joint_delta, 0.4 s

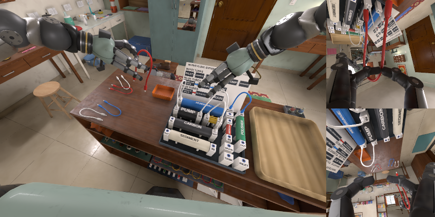R joints 127 56 -110 112 -52 29 7, 542 -138 1182, 20 58 -79, -91 41 7, 25, tips 0 -22 129, 23 101 131, 0 20 130, -23 103 129. L joints 104 73 -84 120 -37 21 -11, 552 144 1252, 42 -80 -43, 91 34 25, 0, tips 0 11 131, 23 -85 143, 0 -7 132, -23 -78 145. Torso joints 753. Base. Head 6 50. Camera 130 7 1475, 63 6 -77, 10 -100 0

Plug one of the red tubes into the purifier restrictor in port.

R449383536460565500566499t500500500i500502498m500500500r500500500 L416457509444643578579500t500491494i500495497m500515490r500500500 B500500500
